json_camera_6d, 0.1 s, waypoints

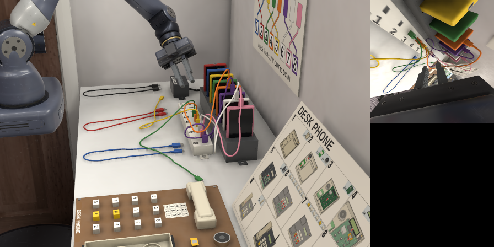R 3 -126 1554, 33 89 -32, 87 -42 -26, 22. Base. Camera 1535, -1 -90 -44
{"arm": {"position": [0.003, -0.126, 1.554], "rotation": [0.366, 0.192, 0.910, 0.870, -0.417, -0.262], "gripper": 0.022}, "base": [0.000, 0.000, 0.000]}

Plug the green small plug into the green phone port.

{"arm": {"position": [0.002, -0.133, 1.524], "rotation": [0.549, 0.057, 0.834, 0.736, -0.506, -0.450], "gripper": 0.022}, "base": [0.000, 0.000, 0.000]}
